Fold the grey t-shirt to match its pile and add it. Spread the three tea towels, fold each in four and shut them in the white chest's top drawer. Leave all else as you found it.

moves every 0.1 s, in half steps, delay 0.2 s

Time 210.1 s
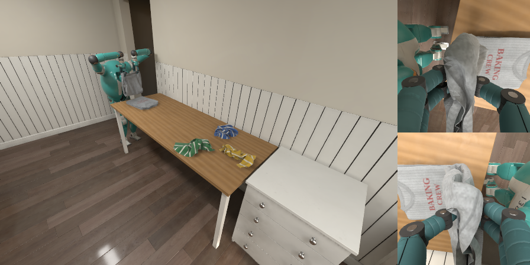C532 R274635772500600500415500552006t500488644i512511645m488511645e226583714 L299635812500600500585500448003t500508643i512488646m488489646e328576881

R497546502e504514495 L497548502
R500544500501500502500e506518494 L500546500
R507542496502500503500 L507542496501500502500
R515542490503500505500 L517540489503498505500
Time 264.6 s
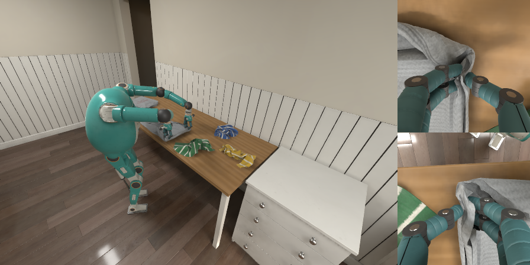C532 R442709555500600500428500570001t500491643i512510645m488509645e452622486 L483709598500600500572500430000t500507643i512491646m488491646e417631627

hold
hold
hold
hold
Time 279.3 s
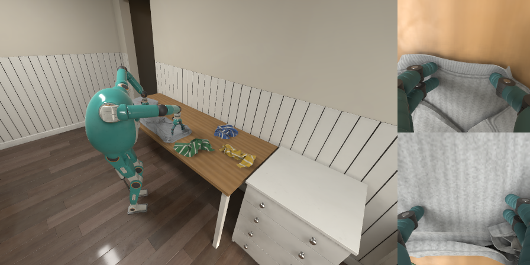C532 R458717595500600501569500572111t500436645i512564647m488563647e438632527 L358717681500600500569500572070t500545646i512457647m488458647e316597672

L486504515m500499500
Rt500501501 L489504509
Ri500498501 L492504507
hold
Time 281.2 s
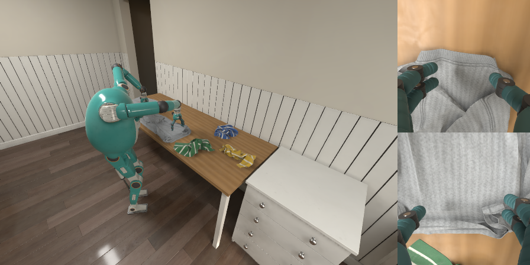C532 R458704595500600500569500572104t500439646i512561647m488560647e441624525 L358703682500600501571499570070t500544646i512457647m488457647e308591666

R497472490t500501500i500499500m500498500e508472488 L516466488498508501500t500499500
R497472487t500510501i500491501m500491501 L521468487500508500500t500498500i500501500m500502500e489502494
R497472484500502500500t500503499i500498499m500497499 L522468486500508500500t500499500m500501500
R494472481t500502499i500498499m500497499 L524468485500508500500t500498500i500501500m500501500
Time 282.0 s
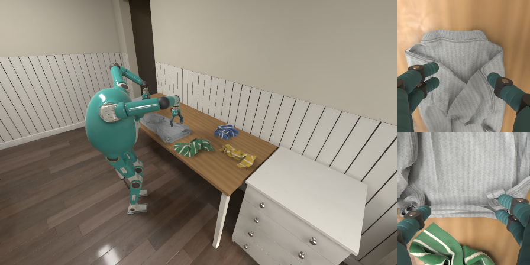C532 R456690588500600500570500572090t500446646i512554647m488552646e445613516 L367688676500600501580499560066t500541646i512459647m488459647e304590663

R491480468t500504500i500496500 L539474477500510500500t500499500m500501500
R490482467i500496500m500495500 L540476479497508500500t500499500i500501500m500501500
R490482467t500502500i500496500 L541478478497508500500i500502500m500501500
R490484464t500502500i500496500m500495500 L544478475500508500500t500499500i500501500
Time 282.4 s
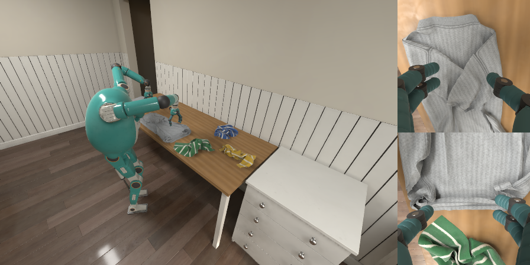C532 R454686582500600500570500572081t500450646i512549647m488548647e447608509 L375682671500600500584500555064t500540646i512459647m488459647e308591665

R489486459t500503500i500496500e504478465 L549480474500508500500i500501500m500501500
R488488458t500503500i500495500m500495500 L550482473500508500500t500498500i500501500
R488490458t500503500i500495500 L552484471500508500500t500499500m500502500
R488494455498500501500t500503500i500495500m500496500 L550488473500508500500t500499500m500501500
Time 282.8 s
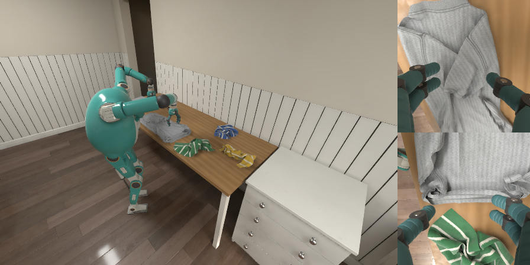C532 R452683574500600500570500572075t500452646i512545647m488544647e448605502 L384678666500600500586500550063t500540646i512460647m488460647e313593669

R489494459t500503500i500496500 L549490474500508500500i500501500m500501500
R491496465t500505500i500497500m500497500 L541492478500506500500m500501500
R492500472t500505500m500498500 L533496483500504500500i500501500
R494500481t500502500i500498500 L522498489
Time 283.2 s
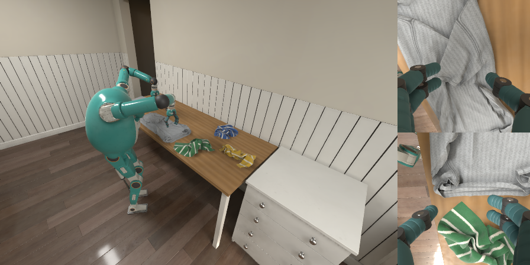C532 R449681564500600500570500572066t500457646i512539647m488539647e449601492 L396675660500600501589500545061t500539646i512461647m488461647e325597674

R497500490t500507499i500493499m500494499 L510498494500502500500
R499500498t500502500i500499500m500499500
Ri500501500m500501500
hold
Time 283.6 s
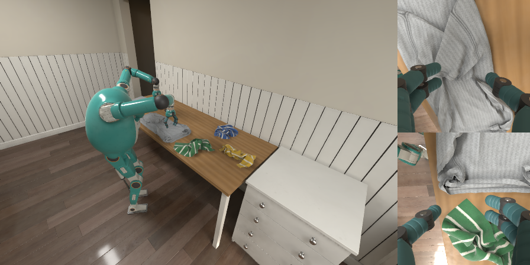C532 R449681562500600500570500572056t500462645i512535646m488535646e449601489 L399675658500600501590500543060t500539646i512461647m488462647e328598675

Ri500501500m500501500 L504502499i500501500m500501500
R499502498 L515502490500504500500
R497506500t500502500i500499500m500499500 L528502481500508500500t500498500
R498508501t500505500i500496500m500496500 L540502473500512500500t500494499i500504499m500504499
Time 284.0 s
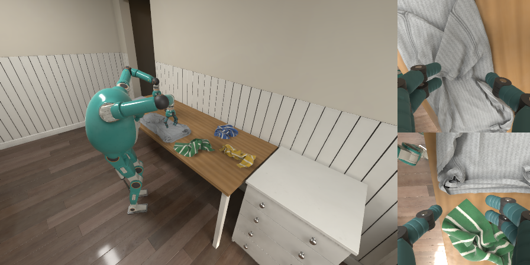C532 R448681562500600500570500572059t500461646i512537647m488537646e449601490 L400675658500600501590500543060t500539646i512462647m488462647e328598675

R497508503t500501500i500499500m500499500 L548502467499512498500t500499500i500501500m500501500
R496508501t500506499i500495499m500495500 L552504463499514498500t500493499i500506499m500506499
R496510501t500501500i500499500m500499500 L554506462500516500500t500499500i500501500m500500501e569516504
R496510501t500505500i500497500m500497500 L554508462500516500500t500495500i500503500m500503500
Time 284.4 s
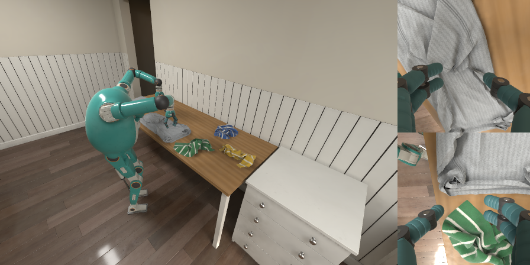C532 R448683562500600500570500572054t500464646i512535647m488535646e449602490 L409675652501600500594499535055t500536645i512464646m488464646e338602677

R496510501t500500501i500499500m500499500 L553508460500514500500t500500501i500500501m500500501
R496510501i500499500 L553510460500514500500t500501500i500501500m500502500
R496512501t500499500i500499500m500498500 L553510460500516500500t500499500m500501500
R497512500t500501499 L551512461499516498500t500501500i500502500m500502500
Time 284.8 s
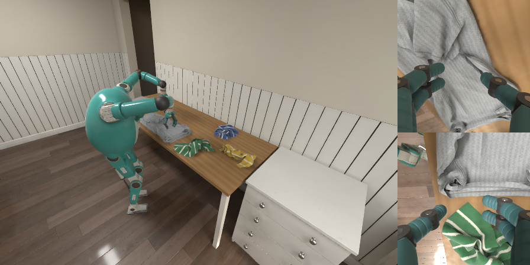C532 R447685562500600500570500572049t500467646i512533646m488533646e450603491 L422677642500600500597500523049t500532646i512466647m488466647e356607677

R497512500t500502499m500499500e498498507 L551514461499514498500t500499500i500501500m500501500
R496512501t500506499i500497500m500497500e498498507 L550514460500514500500t500494499i500504499m500505499
R497510503t500501500i500499500m500499500 L550514460500516500500t500499500i500501500m500501500
R497514500t500507499i500494499m500494499 L549516458500516500500t500494499i500505499m500505499
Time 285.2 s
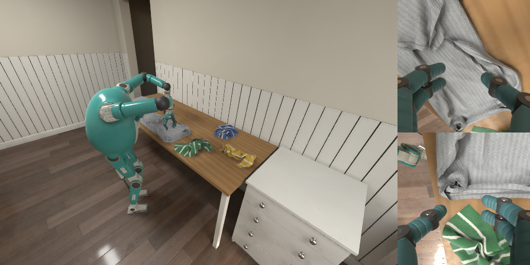C532 R446687563500600500570500572045t500469645i512532646m488531647e449603492 L433680634500600500599500511046t500531645i512468646m488468647e370611674

R497514500t500499500i500500501m500499500 L549514458500516497500t500500501i500500501m500501501
R496512501t500505499i500496499m500496499 L547514460500516497500t500497500i500502500m500502500
R494512502t500499501i500499501m500499501 L546516458500514500500t500493498i500505499m500506499
R496512501t500502500i500498500m500498500 L544518457500514500500t500499500i500501500m500501500
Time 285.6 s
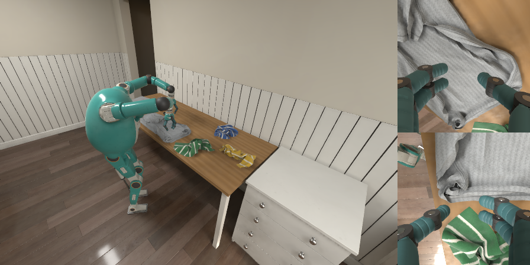C532 R445690563500600500570500572039t500472645i512529646m488528646e450605492 L443683625501600500600499499040t500528645i512470646m488471647e383615668

R496512501t500498501m500500501 L546518455500516500500t500502501i500501501m500501501
R497512503 L547518454500516500500i500500501m500499501
R496512501499500498500 L550520451500514500500e552512456
R496510501 L550522451499514498500
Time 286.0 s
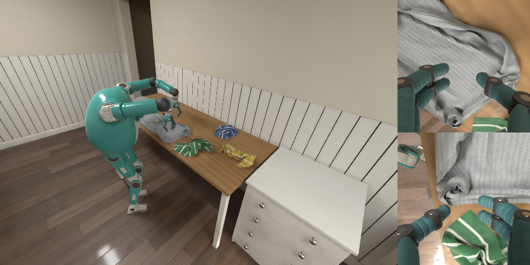C532 R444693563500600500570500572038t500473645i512527647m488527647e450606493 L452687616500600500599500489037t500527645i512472646m488473647e392618663

R496510501 L550524451500516497500
R496514501 L547528454502516499500
R496516501 L543530461500514500500
R498518501 L537532466499514498500
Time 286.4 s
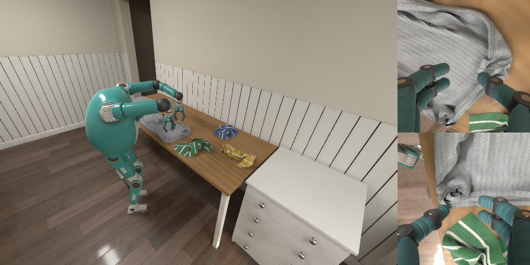C532 R443695563500600499570500572039t500472645i512527647m488527647e450608494 L464693604500600500597500476037t500528646i512473647m488473647e405623649

R498524501 L529536472500512497500
R498530501 L518540482502508499500
R500534500 L511540488500504500500
R502534499 L508534493
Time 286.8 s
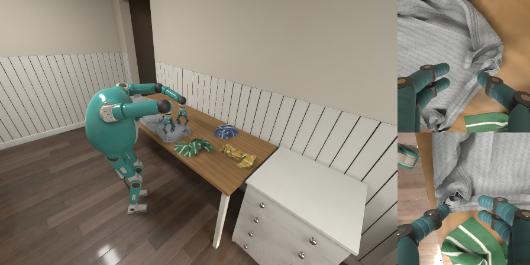C532 R443700564500600499570500572039t500472645i512527647m488527647e450610495 L470699599500600500595500468037t500528646i512473647m488473647e410627643

R500526500 L505524496
L502512499
R500504500
hold
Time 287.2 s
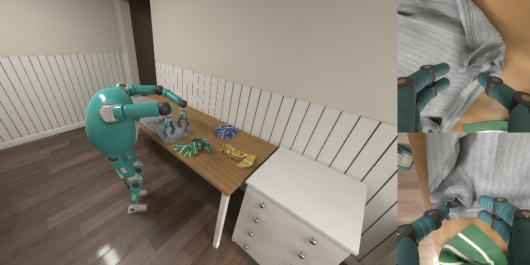C532 R443706564500600499570500572039t500472645i512527647m488527647e451615496 L472706597500600500595500467037t500528646i512473647m488473647e411631639

hold
R500506500 L500506500
R500512500 L500514503
R498520501 L500522503
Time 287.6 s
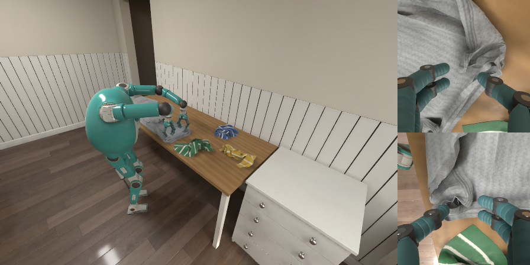C532 R443706564500600499570500572039t500472645i512527647m488527647e451615496 L472706597500600500595500468037t500528646i512473647m488473647e411631639

R498524501 L500526503
R497528500e499512508 L500530503
R497528500 L500528503
R498520501 L498522504
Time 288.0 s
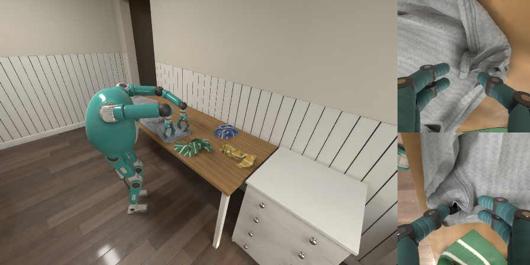C532 R442712564500600499570501572039t500472645i512527647m488527647e451618498 L472712598500600500595500468037t500528646i512473647m488473647e411634639

R500514500 L498514501
L500508500
hold
hold
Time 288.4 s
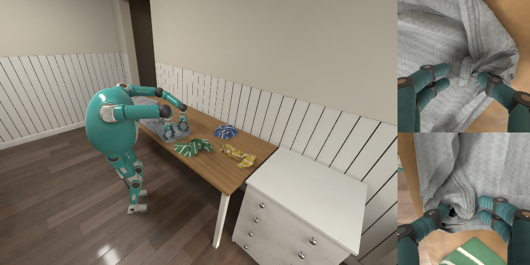C532 R442715564500600499570500572039t500472645i512527647m488527647e451620498 L471715598500600500595500468037t500528646i512473647m488473647e411636638

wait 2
Rt500504499i500497499m500496499 Lt500497499i500501499m500502499
Rt500515496i500489497m500488497 Lt500491497i500507498m500507498
Rt500524491i500482495m500481494 Lt500497500i500501500m500502500
Rt500523491i500482495m500481494 Lt500492498i500506499m500507499
Rt500512496i500489497m500489497 Lt500502501i500500501m500500501
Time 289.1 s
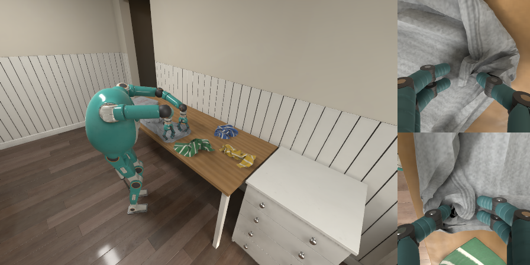C532 R442715564500600499570500572023t500481643i512521645m488520645e451620498 L471715598500600500595500468029t500523644i512476645m488477646e411636638

Rt500500503i500497501m500498501
Rt500496504i500500502m500501502 Lt500503502i500498501m500499501
Rt500492504i500503502m500505502 Lt500495499i500503499m500504499
Rt500488504i500507502m500509503 Lt500498500i500503500m500503500
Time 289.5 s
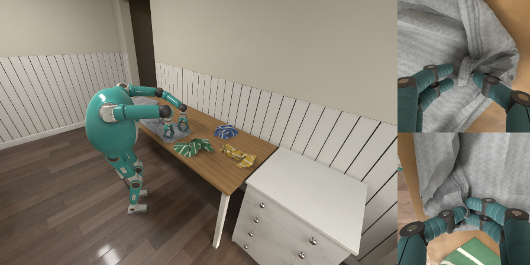C532 R442715564500600499570500572000t500494640i512510643m488509643e451620498 L471715598500600500595500468028t500523645i512477646m488478647e411636638

Rt500488504i500508502m500510503 Lt500495498i500504499m500505498
Lt500488496i500510498m500510497
Ri500504501 Lt500499500i500501500m500501500
Rt500503499i500499500m500498500 Lt500495499i500505499m500505499
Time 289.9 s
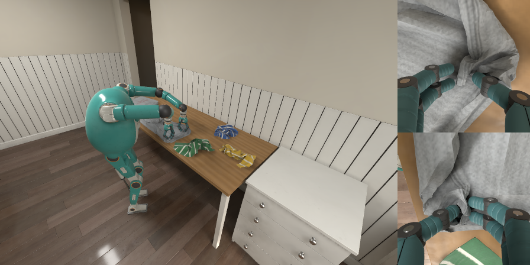C532 R442715564500600499570500572018t500482645i512517646m488517646e451620498 L471715598500600500595500468020t500519644i512480646m488482645e411636638

Rt500513495i500491497m500490497 Lt500487495i500511497m500511497
Rt500522490i500483494m500483494 Lt500480491i500516494m500516494
Rt500522490i500482493m500482493 Lt500485493i500513495
Rt500515493i500486495m500487495 Lt500489495i500511496m500510496
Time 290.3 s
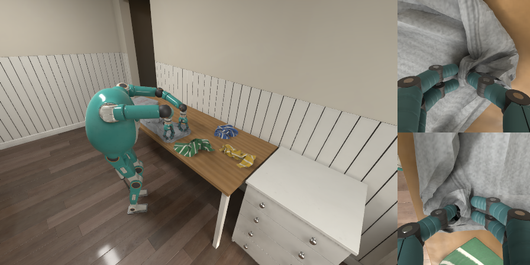C532 R442715564500600499570500572015t500484644i512516645m488516646e451620498 L471715598500600500595500468006t500511642i512487644m488488644e411636638

Rt500512495i500488496m500489496 Lt500491497i500510497m500506499
Lt500489495i500512496m500507498
Rt500513494i500486495m500489496 Lt500488494i500514495m500509497
Ri500486494m500488495 Lt500487493i500515494m500510496
Rt500514493i500485494 Lt500486492i500515493
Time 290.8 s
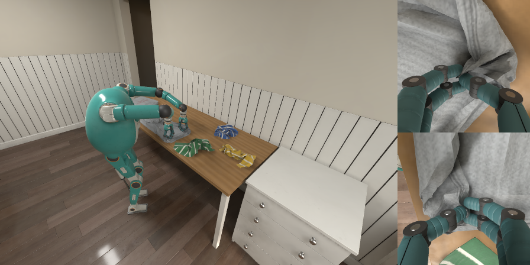C532 R442715564500600499570500572000t500496640i512508644m488506644e451620498 L471715598500600500595500468000t500502640i512492644m488498642e411636638

Rt500515492m500487494 Li500516493m500510495
Ri500484493
Rm500487494 Lt500485492
Rt500515491 Lm500510495
R500498500m500487493 L500496500m500511495
R500492500i500483492 L500490500t500485491i500517492
R500484500 L500484500
R500476497 L502478499i500518492m500512494
R499474496t500516491 L503474500
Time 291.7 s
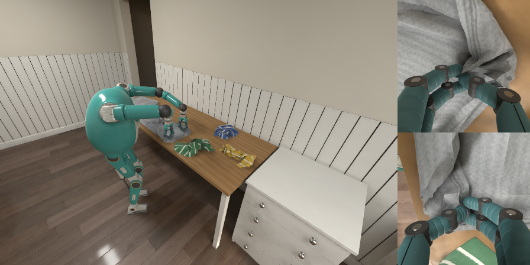C532 R442714564500600499570500572000t500497641i512508645m488505644e451619498 L472714598500600500595500468000t500502641i512491645m488499643e411635639

R500472494 L506472500t500484491
R500474494500498500500 L506474500
R499474493500494500500m500486493 L508474501i500518491
R498476491500490500500 L510476502500498500500m500512493
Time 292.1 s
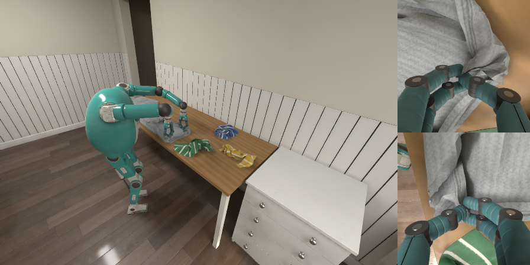C532 R442709563500600499570500572000t500497641i512508645m488505644e451616496 L472709598500600500595500468000t500502641i512492646m488499643e411633639

R498478491501488502500 L513478502500496500500i500519491
R495480488501486502500 L514480501500496500500
R495480485500484500500 L518480503500496500500t500483490
R494482484500482500500e498480489 L521480506500496500500
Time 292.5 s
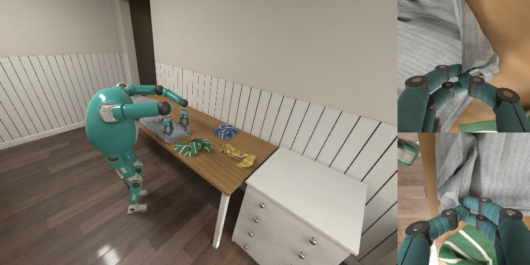C532 R442703561500600500564500577000t500497641i512508645m488504644e451612492 L475703599500600500595500469000t500501642i512492646m488499643e412630638

R494482484500484500500 L522482507500496500500
R493484482500484500500 L525482508500496500500
R492486478498484501500 L528484508500496500500m500513493
R492486478498486501500 L529486506
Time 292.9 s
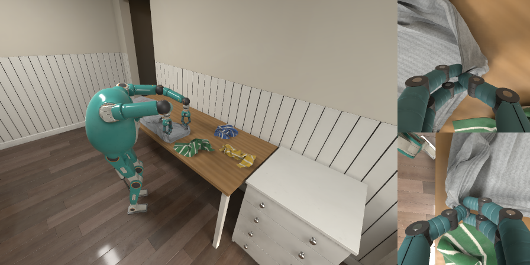C532 R441699557500600500554500584000t500497641i512508645m488504644e451608489 L479699600500600500596500472000t500501642i512492646m488499643e414628634

R492488481500486500500 L528490508500498500500
R493492482500488500500 L525492508502496499500
R494494487500492500500 L520494504
R497496490500494500500 L513496502
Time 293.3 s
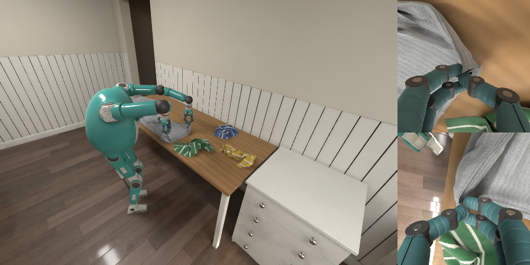C532 R439696553500600500545500589000t500497641i512507645m488504644e450607486 L485696601500600500597500474000t500501642i512492646m488499643e416628630

L505498503
hold
hold
hold
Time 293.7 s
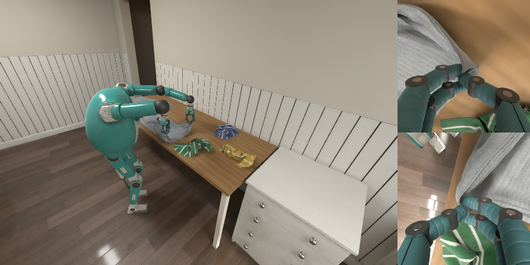C532 R438696551500600500541500591000t500497641i512507645m488504644e450606483 L488695602500600500597500475000t500501642i512492646m488499644e417627627

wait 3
R496500493500496500500 L505500503499498498500
R491500487500492500500 L511500506500494497500
R489500481500488500500 L516500510502492493500
R488500476501486502500 L519500510502492490500
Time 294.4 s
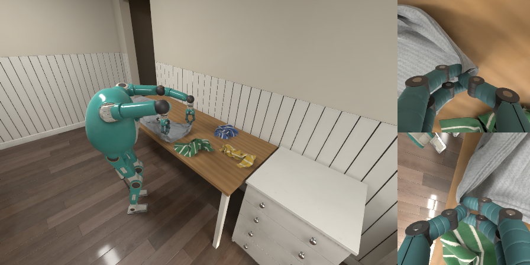C532 R438696550500600500539500592000t500497641i512507645m488504644e450606483 L488695603501600500597499476000t500501642i512492646m488499644e417627627

R485500476501484502500 L522500513504492489500
R483500475500482500500 L523500514502490487500
R483500475500480500500 L522500516502490487500
R483500475500482500500 L520500517502490487500
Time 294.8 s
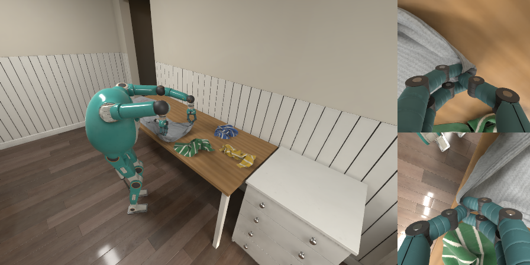C532 R435696545500600501529499596000t500497641i512507645m488504644e450606479 L493695605508600502598492482000t500501642i512492646m488499644e418627627

R483500477498482501500 L520502517502490487500
R485502479498482501500 L520504517502488487500
R483510480500484500500 L519510516501488486500
R483514480500484500500 L519514516501488486500
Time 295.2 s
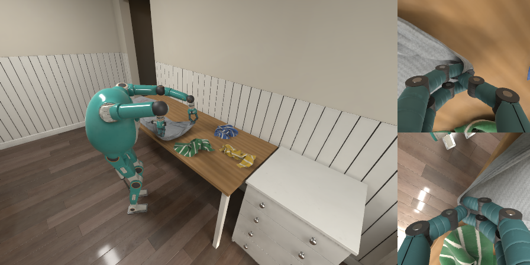C532 R431696540500600500513500599000t500497641i512507645m488504644e449605474 L498696609518598505598482491000t500501642i512492646m488499644e417628629

R487516485500484500500e499502496 L516516515501490489500
R488516486500486500500 L515516514501492489500
R491514489500490500500 L509514511501494492500
R493512492498492501500 L507512508500494494500
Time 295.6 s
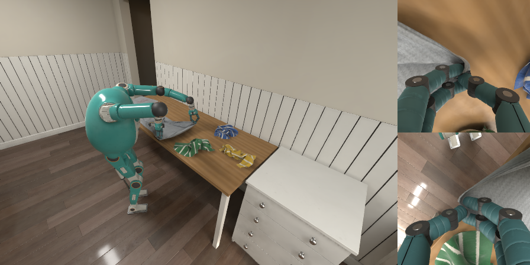C532 R428699536500600500502500600000t500497641i512507645m488504644e449606472 L502699612527596507596473498000t500501642i512492646m488499644e416630630

L504504505
R499502498
L501500502
hold
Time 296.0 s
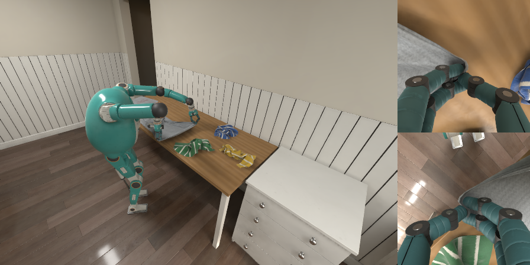C532 R427700535499600500498500600000t500497641i512507645m488504644e449607472 L503701613529595508596471501000t500501642i512492646m488499644e416631631

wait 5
R500506497503500500500 L502506499
R502512496507500502500 L502512499
R503518495510500502500 L503520497500500503500
R505522493513500502500 L506524498500500506500
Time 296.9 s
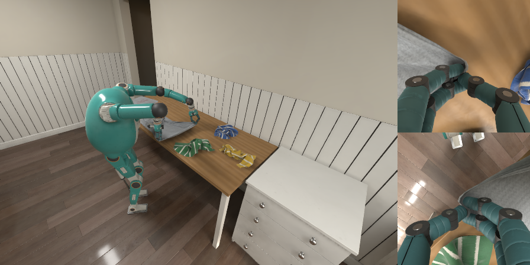C532 R427701535499600501498499600000t500497641i512507645m488504644e449608470 L503701613529595508596471500000t500501642i512492646m488499644e416631630

R505526493514500504500 L505526496500500506500
R503526495514500504500 L505526496498500504500
R503526495514500504500 L505526496498500504500
R502526493515500503500 L506526498500500506500
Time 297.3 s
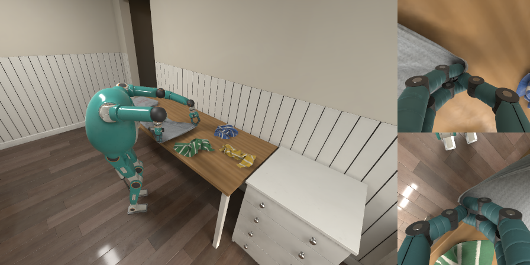C532 R428706534497599511499489599000t500497641i512507645m488504644e448613463 L504706613526596508597474501000t500501642i512492646m488499644e418635624

R503528495515500503500 L505526496500500506500
R500526494513500502500 L503526497500500506500
R502520496510500502500 L502520499498500504500e509514442
R500512497507500502500 L502512499e507510449
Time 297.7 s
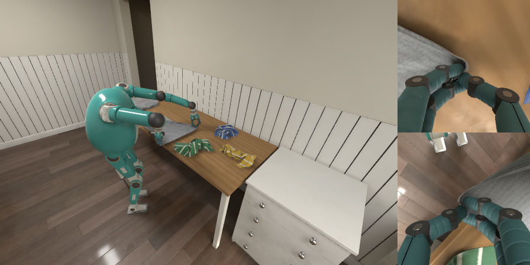C532 R428711533495598520499480598000t500497641i512507645m488504644e447617458 L505711612522597507597477501000t500501642i512492646m488499644e419638616

R502506499 L501506502e502504469
Le502502487
hold
hold
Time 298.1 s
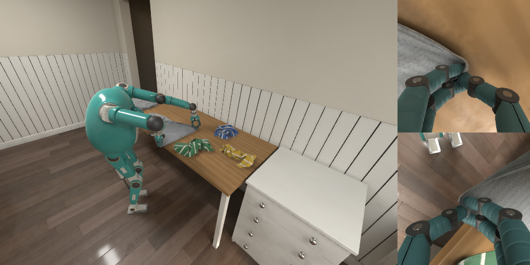C532 R429714533494597525500475597000t500497641i512507645m488504644e446620454 L505715612521598506598479501000t500501642i512492646m488499644e420640605

hold
hold
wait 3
R500492500500508503500
R501482502498516504500
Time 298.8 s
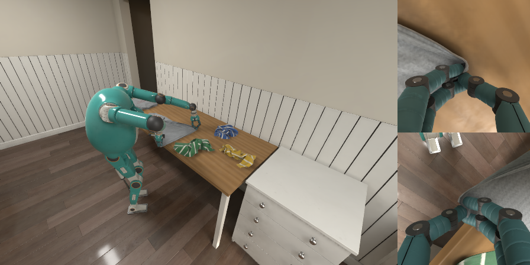C532 R428714533493597525500475597000t500497641i512507645m488504644e446620454 L505715612521598506598479501000t500501642i512492646m488499644e420640605

R505474506497524505500
R508470509497530508500
R515468514494534508500e505476515
R520468520491536508500 Le500500500
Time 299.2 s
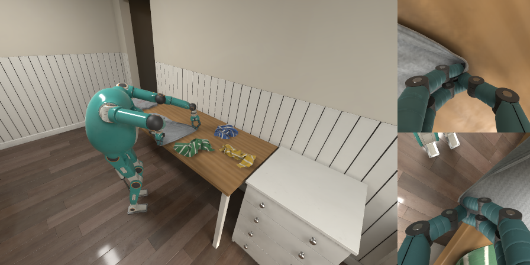C532 R429709534493597524517477596000t500497641i512507645m488504644e446617454 L505715612521598506598479501000t500501642i512492646m488499644e420640605

R523470527491536508500
R528474529491536505500i500483492
R530480532490536503500 L499500498
R534484537490536503500
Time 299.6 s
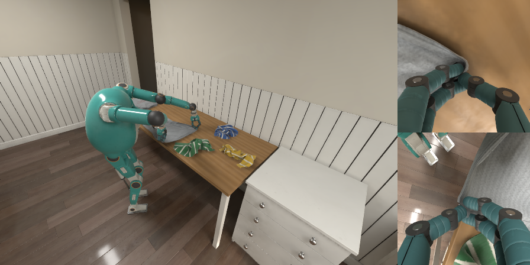C532 R434703539494598519543485589000t500497641i512507645m488503644e448613460 L505714612521598506598479501000t500501642i512492646m488499644e420640605

R534488539490536503500
R533494538491536502500
R534500537490536501500t500517491
R534504537490534501500t500517490
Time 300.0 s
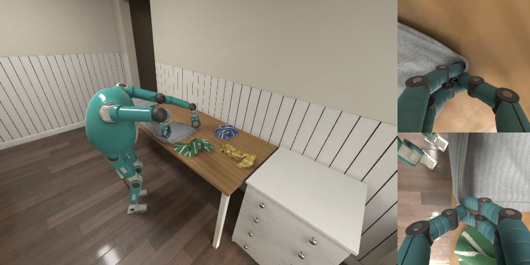C532 R442701547496599513566493575000t500497641i512507645m488503644e450612470 L505715612521598506598479501000t500501642i512492646m488499644e420640608

R535510538490536501500
R534514537492538499500i500482491m500487494e504506554
R530520532492536499500 Le501502480
R528524529493536498500m500487493
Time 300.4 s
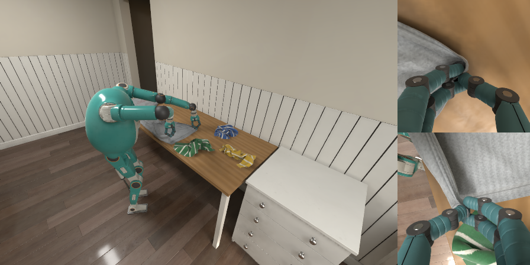C532 R449703555498600506584499555000t500497642i512508646m488503644e451614482 L505715612521598506598479501000t500501642i512492646m488499644e420640608

R524528524493538498500
R520532520494538500500
R515532514497534500500t500517490
R509528508499528498500
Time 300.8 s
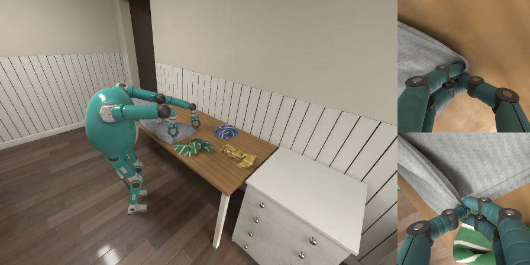C532 R454709560499600501596501529000t500497642i512508646m488502644e451618491 L505715612521598506598479501000t500501642i512492646m488499644e420640606

R504522505499522498500
R500518503499516498500
R501510502500510500500i500481491
Rm500487493
